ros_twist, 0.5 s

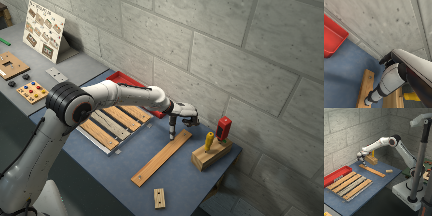R 803 147 917, 8 -28 -96, 100 3 8, 95, tips 22 -14 176, 22 143 178, 9 62 105, -14 57 94, -31 55 85. Base. Camera 251 -463 1875, 39 59 -71, 84 -54 2

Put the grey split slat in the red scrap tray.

twist: {linear: {x: -0.039, y: 0.043, z: 0.034}, angular: {x: -0.44, y: -0.01, z: 0.88}}
gripper: {position: 0.062}
thumb: {thumb_x: -0.001, thumb_y: 0.039, thumb_z: 0.001}
index: {index_x: -0.001, index_y: -0.041, index_z: 0.000}
middle: {middle_x: 0.000, middle_y: 0.000, middle_z: 0.000}
ring: {ring_x: 0.000, ring_y: 0.000, ring_z: 0.000}
little: {little_x: 0.000, little_y: 0.000, little_z: 0.000}
cmd_vel: {linear: {x: 0.000, y: 0.000}, angular: {z: 0.000}}
